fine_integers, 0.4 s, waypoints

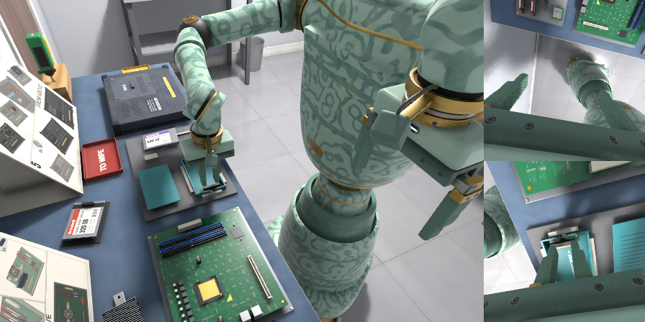R 457 -7 47, 1 0 -100, 100 0 1, 22. L 324 340 304, 0 0 -100, 0 -100 0, 110. Base. Camera 602 496 588, -30 -67 -68, -92 40 2
45730,-737,4698,22168,22223,118,2175,32369,34020,30375,31415,15,6,11000,0,0,0

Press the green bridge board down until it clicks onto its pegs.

45812,-690,3480,22146,22212,-140,2175,32353,34016,30377,31417,15,13,11000,1,13,0
